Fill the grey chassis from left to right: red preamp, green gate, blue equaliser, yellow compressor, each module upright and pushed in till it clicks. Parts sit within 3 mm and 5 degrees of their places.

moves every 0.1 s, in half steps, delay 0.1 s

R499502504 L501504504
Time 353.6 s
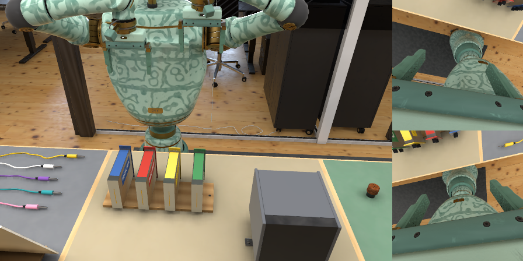C535 R444603482500600500400500504110e373560490 L500591491500600500400500505110e567561502

B500504500
B499514500
B497525500
B496533500
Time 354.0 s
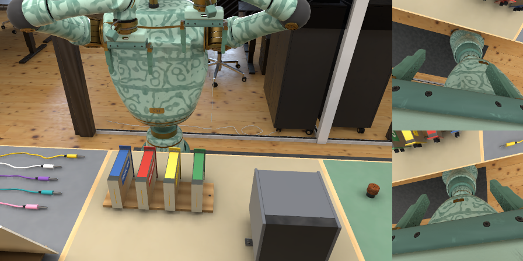C535 R448603482501600500400501504110e379560491 L504591491501600500400501505110e573561502

B496536500
B497532500
B498523500
hold
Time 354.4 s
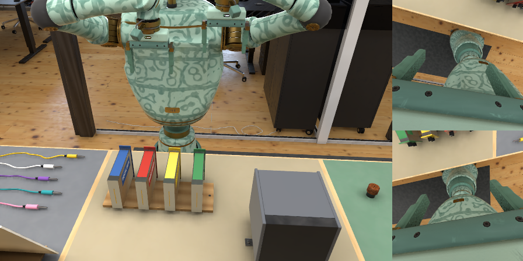C535 R463603483500600500400500504110e392560491 L519591492500600500400500505110e586561503

hold
hold
hold
hold
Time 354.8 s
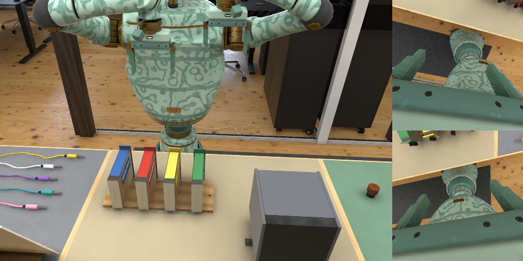C535 R462603483500600500400500504110e392560491 L518591492500600500400500505110e586561503

R483502508500506500500 L489518495500500500460
R457502513500516500500 L467536484498500499460
R430502520500524500500 L444554472492500500465
R416500524500530500500 L432566462485500502500
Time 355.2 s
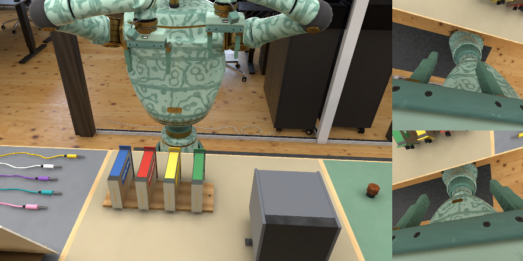C535 R455603485500600500401500514110e384561494 L513598488501600498400501505070e582563498

R411500527500534500500 L427572458480500503500
R411500529500536500500 L425574458479500502500
R409500528500536500500 L425574456479502502500
R407498528502536501500 L425574456479502502500
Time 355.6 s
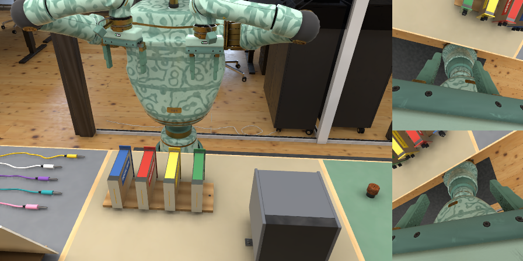C535 R435603489501600499408501539110e366565505 L497613478500599484400501505058e569569487

R409498528502536501500 L425572456479500502500
R409500528499534502500 L426572454477500502500
R407500528499534502500 L428572454477500502500e432550468
R409500528502536501500 L427574456478502504500e433556471
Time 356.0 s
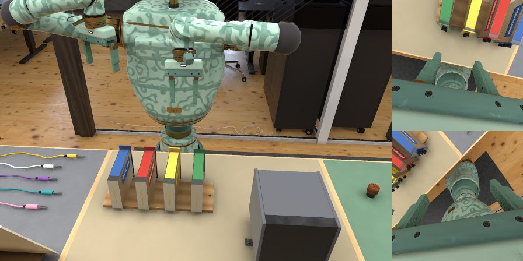C535 R416603494501600499421501561110e351570521 L482628468499595469400501505058e555575479

R412500525502534501500 L428572454478502504500
R418498525499532502500 L428572454479500502500
R438500522499524502500 L429570457479500502500
R459500513499516502500 L434564461480500503500e433534493
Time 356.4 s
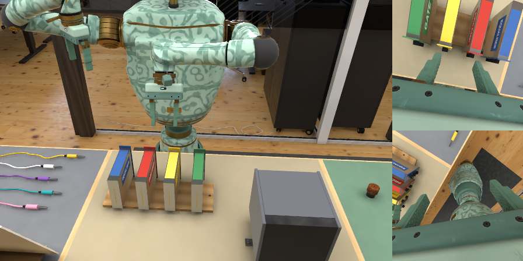C535 R399603498501600499436501577110e342576537 L467643459498590456400501505058e539583475

R479500507 L451550467485500502500
L469534479
L484516491
L494504498498502501500
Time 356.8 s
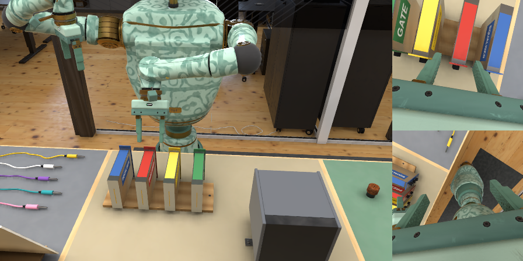C535 R396603499500600499439501579110e341577539 L459651453498587451400500505058e531586475

hold
hold
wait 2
R503500505 L501502504
R502500507 L500502506
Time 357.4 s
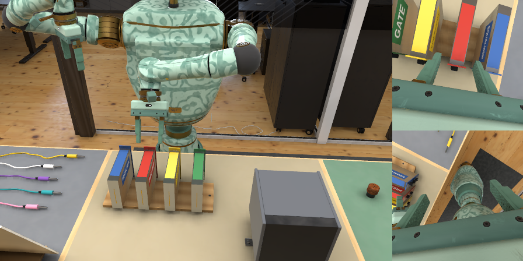C535 R397603499500600499439501579110e341577539 L459651453497587450400500506058e531586475

hold
L501500504
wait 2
L499512498e496512499
L497526489e492508500
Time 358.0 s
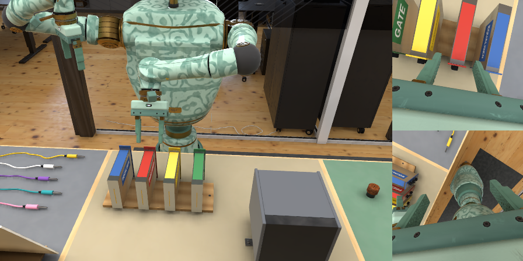C535 R397603499500600499439501579110e341577539 L459651454497587450400500506058e531586475

L495544480e492526498
L496552472
L497554472
L498546477
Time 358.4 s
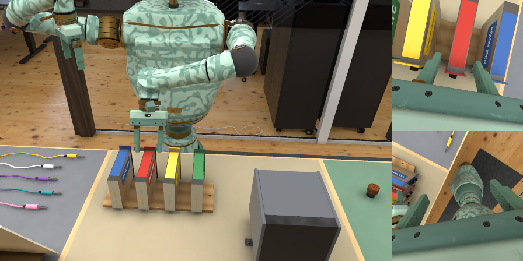C535 R396603499500600499439501579110e341577539 L458661448497587450400500506058e529591475

L500534485
L500522492
hold
hold
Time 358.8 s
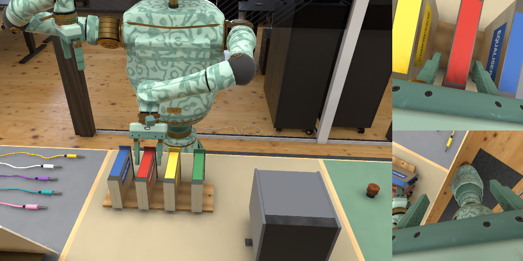C535 R397603499500600499439501579110e341577539 L458667445497587450400500506058e528594474

hold
L499500502500500500460
L501502502500500500460
L501502504500500500460
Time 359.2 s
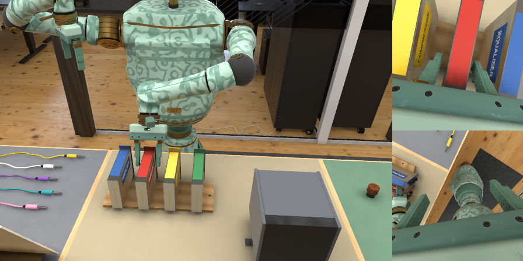C535 R397603499500600499439501579110e341577539 L457667444497587450400500506032e528594474

L501502504500500500490
L501502504500500500490
L501502504500500500490
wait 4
L500482508
L501458513
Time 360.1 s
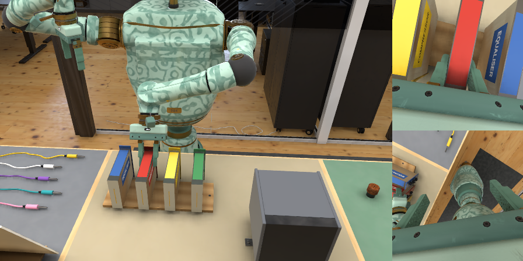C535 R397603499500600499439501579110e341577539 L458667445497587450400500506032e529594474

L500420515
L503396520e512450503
L510384522496500501500
L525390522
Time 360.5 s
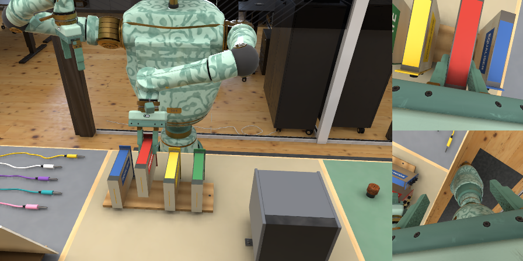C535 R396603499500600499439501579110e341577539 L458650448497587451400500506032e531582475

L549402516496500501500
L573420513496500501500
L593446508496500501500
L607468503496500501500e608502516
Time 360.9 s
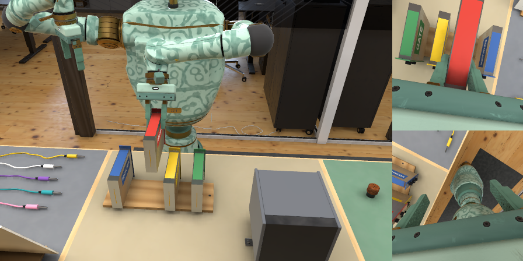C535 R396603499500600499439501579110e341577539 L470632450496586449400500507032e547570479

L615486499e614514522
L615494497496498499500
L615498497
L615498499496498501500
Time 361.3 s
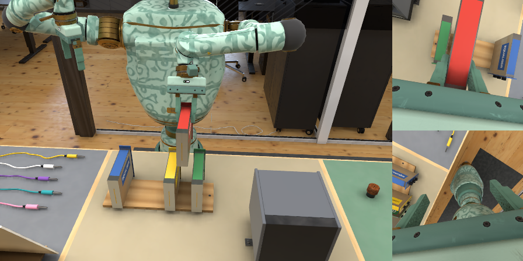C535 R397603499500600499439501579110e341577539 L493629450496585448400500507032e571571486

L615498499496500501500
L615498499
L615502499496498499500
L613510499494498500500
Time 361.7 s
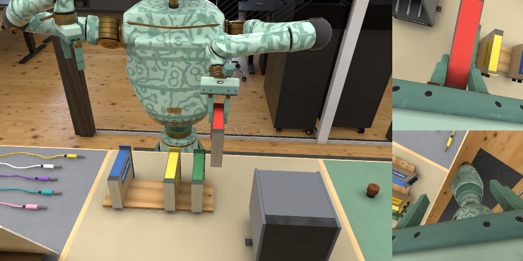C535 R397603499500600499439501579110e341577539 L517630449496584446400499507032e593576502

L611520498
L608530500
L605542497496498499500
L601550497
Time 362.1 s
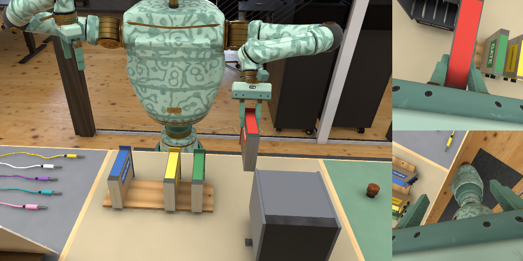C535 R397603499500600499439501579110e341577539 L540635448495583445400499507032e607587521

L594560498496500499500
L590564499496500499500
L585566499
L579562500496498501500
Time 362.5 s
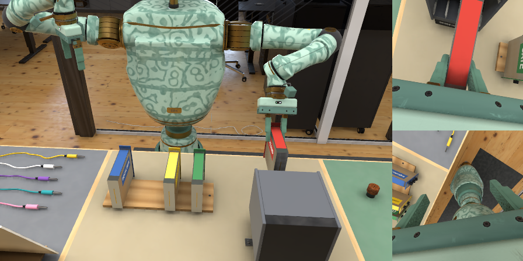C535 R397603499500600499439501579110e341577539 L560648447496582443400500507032e613595537

L560548500
L541534501
L520514502
hold
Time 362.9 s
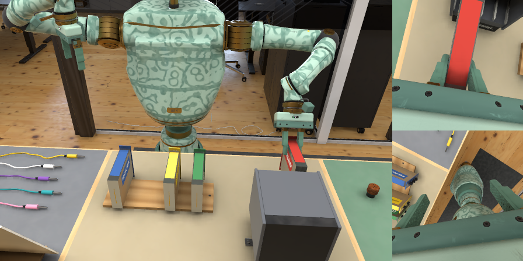C535 R397603499500600499439501579110e341577539 L572658446496581442400499507032e614597542

hold
hold
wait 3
L497496503
hold
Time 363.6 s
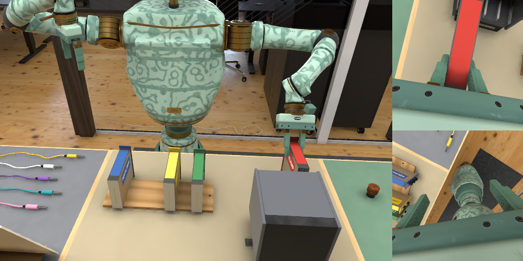C535 R397603499500600499439501579110e341577539 L572658446496581442400499506032e613597542

hold
L501498504
L501498502496500499500
L502496486
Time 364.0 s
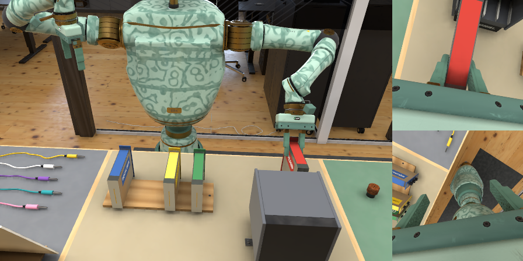C535 R397603499500600499439501579110e341577539 L572658446496581442400500506032e613597542

L502494471496500499500
L500494465
L499498473
L498502485
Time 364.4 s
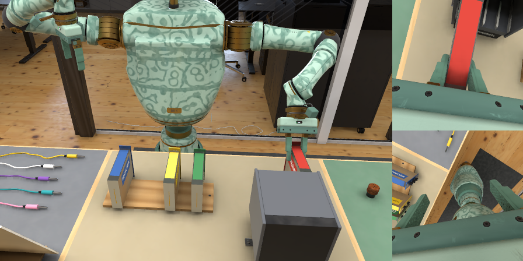C535 R397603499500600499439501579110e341577539 L572658439496581441400500507032e612596535

L500506494
L500502494502500501500
L500496485506500500500
L499492475511500499500e478478431
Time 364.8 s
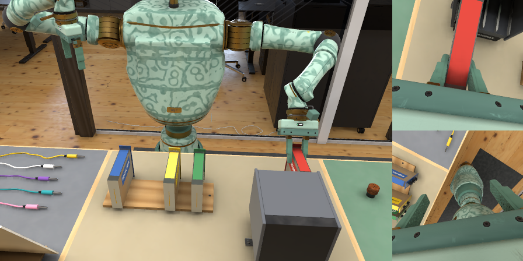C535 R397603500500600499439501579110e341577539 L572657437496582443400500506032e612595533

L498492462511500499500e473480426
L496490457511500499500e469482420
L495492453506500500500
L494494446
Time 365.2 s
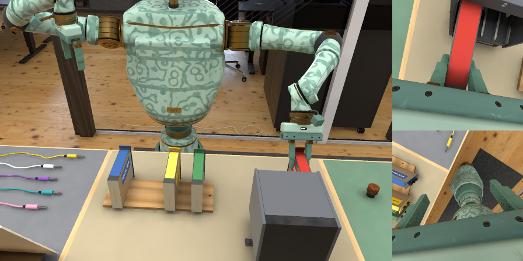C535 R397603499500600499439501579110e341577539 L571656427497586450400500506032e608592522

L494496446
L495496459
L497496474
L497496489
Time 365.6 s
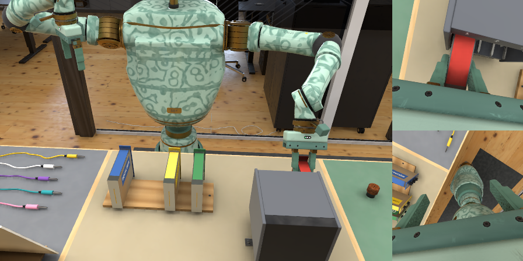C535 R397603499500600499439501579110e341577539 L571656418497587450400500506032e604591514

hold
hold
hold
L499498504500500500516
hold
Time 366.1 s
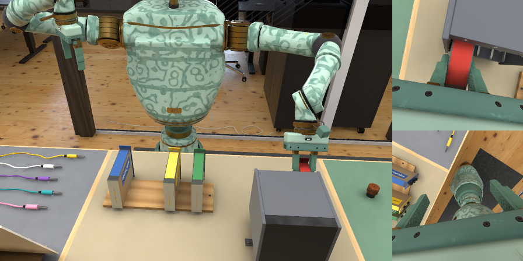C535 R397603499500600499439501579110e341577539 L571656417497586450400500506034e603591513

hold
hold
L503494526
L505480562
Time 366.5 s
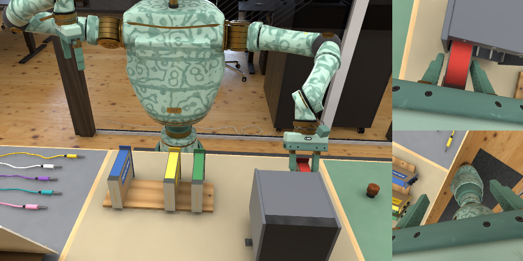C535 R397603499500600499439501579110e341577539 L570655417497586450400500506048e604590514

L508472583
L508474581
L506482560
L502492530
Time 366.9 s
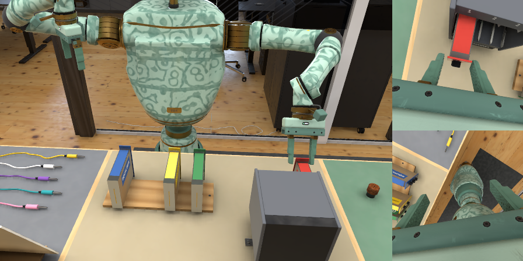C535 R397603499500600499439501579110e341577539 L572649432497586449400500506048e610592528

hold
hold
L501502504500502500460
L501502504500502500460
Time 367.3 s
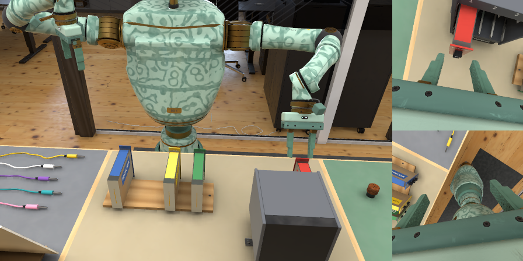C535 R397603499500600499439501579110e341577539 L572649434497586450400500506048e610592528

L501502504500500500460
L499500504500500500485
hold
L501500504
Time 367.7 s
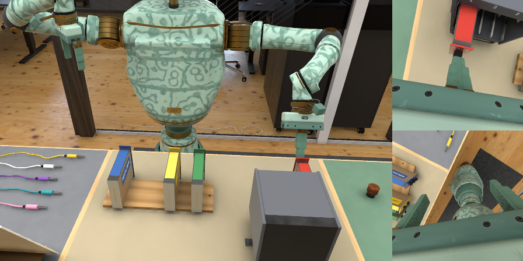C535 R397603499500600499439501579110e341577539 L572649434497586450400500507000e610592528

L500500494
L499500473
L497500453
L494500440
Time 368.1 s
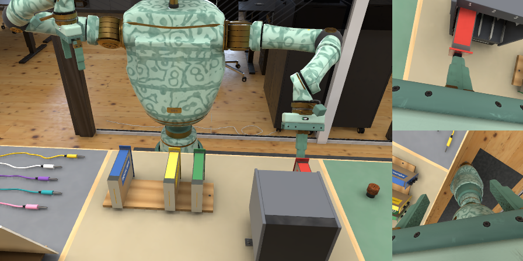C535 R397603499500600499439501579110e341577539 L572649430497586450400500507000e608591523

L495500438
L496500443e455484423
L496500455e458488434
L497498466e464498444
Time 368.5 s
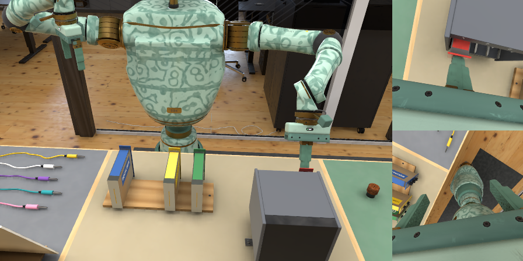C535 R397603499500600499439501579110e341577539 L571649416497586450400500507000e603588513

L498500479
L499500483
L499496483498500499500
L498500485
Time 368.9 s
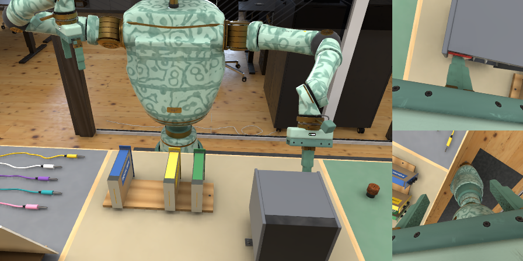C535 R397603500500600499439501579110e341577539 L571649413497587451400500506000e601588510

hold
hold
hold
L487500501
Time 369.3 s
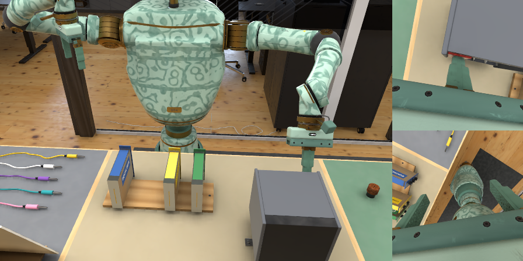C535 R397603500500600499439501579110e341577539 L571649413497588452400500506000e601588509

L472500517494500500540
L451504540496500499540
L434502564498500499540
L420500569498500499528
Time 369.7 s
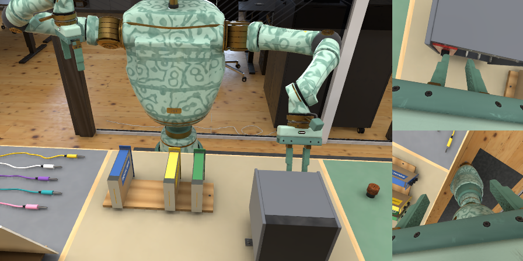C535 R396603499500600499439500579110e341577539 L561649419497586450400501507040e602588511

L414502561
L411506551
L409506549502500501500
L407504550
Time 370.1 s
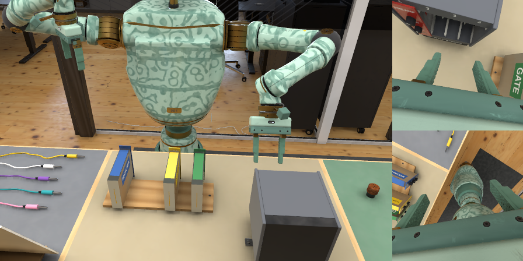C535 R397603499500600499439500579110e341577539 L542650430497586450400501506058e599586508

L407502550
L405502548500500500500
L406504546
L408504547
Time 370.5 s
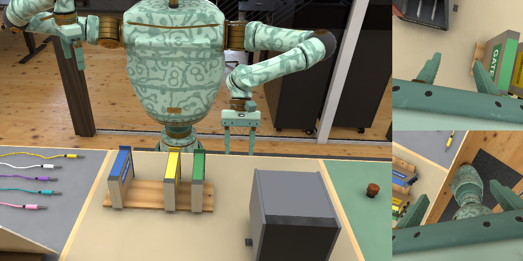C535 R397603499500600499439501579110e341577539 L522650440497586450400500506058e590584497

L410504547
L412502546500500500500
L418502541
L436504534
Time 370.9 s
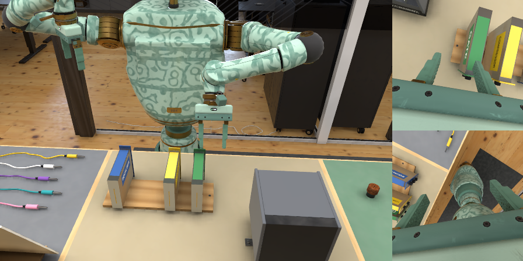C535 R397603499500600499439501579110e341577539 L504650448497586450400500506058e575582486

L460504524
L482502513
hold
hold
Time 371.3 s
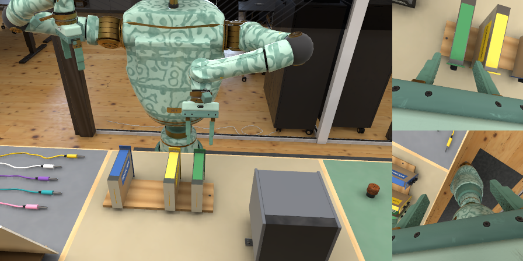C535 R397603499500600499439501579110e341577539 L498651451497586450400500506058e570581483

hold
hold
hold
L501502502
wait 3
L501514498
L500528492
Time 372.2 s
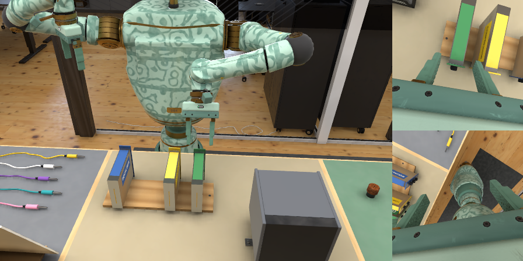C535 R397603499500600499439501579110e341577539 L498651451497586450400500506058e570582483

L499546481
L497556472
L497556472500502500500
L498548477
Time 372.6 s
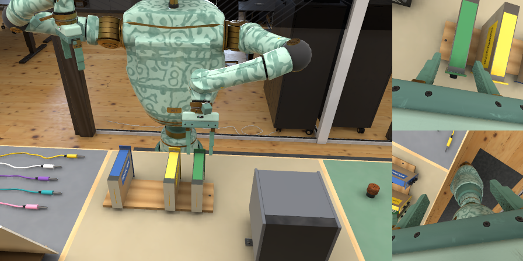C535 R397603499500600499439501579110e341577539 L498661446497587450400500506058e568589481

L498534485
L500522492
L501510498
hold
